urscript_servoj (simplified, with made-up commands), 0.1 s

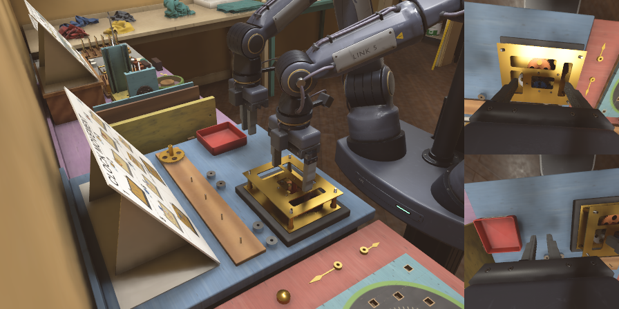R joints -28 17 -30 101 -13 64 3, 429 -250 105, 0 0 -100, -2 100 0, 20. L joints -58 46 -34 82 8 68 28, 447 -46 94, 0 0 -100, -1 100 0, 97. Torso joints 453. Base. Camera 835 442 553, -38 -74 -55, -87 48 -5
right: servoj([-0.4809, 0.2914, -0.5263, 1.7625, -0.2264, 1.1243, 0.0551])
right: rq_move(208)
left: servoj([-1.0176, 0.8046, -0.6017, 1.4382, 0.1345, 1.1867, 0.4832])
left: rq_move(31)
set_torso([0.453])
set_base([0.000, 0.000, 0.0000])

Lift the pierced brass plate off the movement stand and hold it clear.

left: servoj([-1.0168, 0.8074, -0.6007, 1.4401, 0.1355, 1.1821, 0.4832])
set_base([0.000, 0.000, -0.0005])
